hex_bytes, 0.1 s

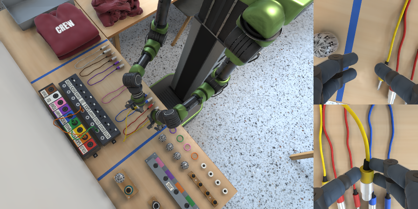R -21 1165 412, -14 99 -9, -69 -3 72, 10, tips 0 -14 145, 12 12 146, -12 15 147. L 95 1173 317, -6 100 -8, -73 1 68, 22, tips 0 20 145, 12 -19 147, -12 -19 147. Base. Camera 2020, 9 93 35, 100 -9 0

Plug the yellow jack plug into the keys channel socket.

80B8377F080481A801FFF8008008008008008008008008007A288987080C78A801D28800800800800800800800800800800800800
